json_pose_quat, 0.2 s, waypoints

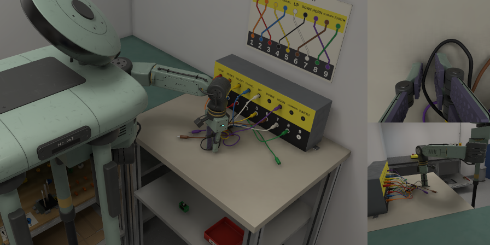R 640 -29 22, 0 0 -100, 31 95 0, 15. Base. Camera -312 -833 997, 57 58 -58, 73 -68 3
{"arm": {"position": [0.640, -0.029, 0.022], "rotation": [0.002, -0.155, -0.988, -0.001], "gripper": 0.015}, "base": [0.000, 0.000, 0.000]}

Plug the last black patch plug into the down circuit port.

{"arm": {"position": [0.650, -0.027, 0.023], "rotation": [-0.002, 0.024, -1.000, 0.001]}}
